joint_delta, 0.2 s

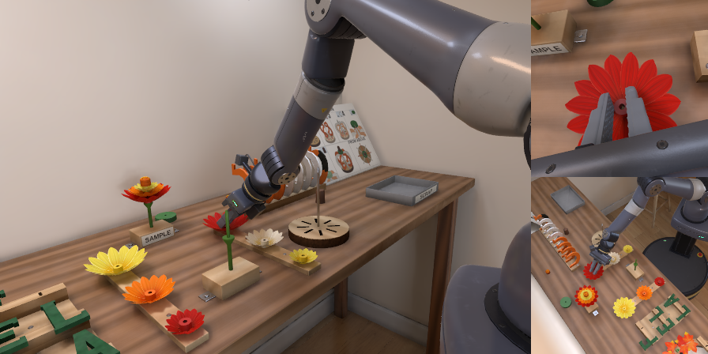R joints 40 69 70 93 21 65, 623 -363 837, 71 -12 -70, -18 -98 0, 17. Torso joints 553. Base. Camera 225 345 1154, 36 -90 -25, -93 -36 -4

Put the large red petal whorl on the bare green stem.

R500501500500499500499
